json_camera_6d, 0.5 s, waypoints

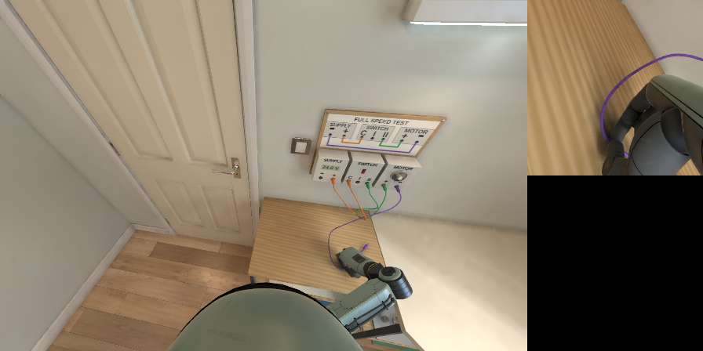R 366 413 790, 13 66 74, -43 -64 64, 0, tips 22 47 130, 25 63 131, 8 54 76, -14 51 67. Base. Camera 854, 0 -71 -70
{"arm": {"position": [0.366, 0.413, 0.790], "rotation": [-0.894, 0.401, -0.200, -0.428, -0.635, 0.643], "gripper": 0.000, "thumb": [0.022, 0.047, 0.130], "index": [0.025, 0.063, 0.131], "middle": [0.008, 0.054, 0.076], "ring": [-0.014, 0.051, 0.067]}, "base": [0.000, 0.000, 0.000]}

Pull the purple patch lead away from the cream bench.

{"arm": {"position": [0.322, 0.439, 0.764], "rotation": [-0.894, 0.397, -0.206, -0.429, -0.634, 0.643], "gripper": 0.000, "thumb": [0.024, 0.058, 0.124], "index": [0.027, 0.054, 0.126], "middle": [0.008, 0.053, 0.077], "ring": [-0.014, 0.051, 0.068]}, "base": [0.000, 0.000, 0.000]}
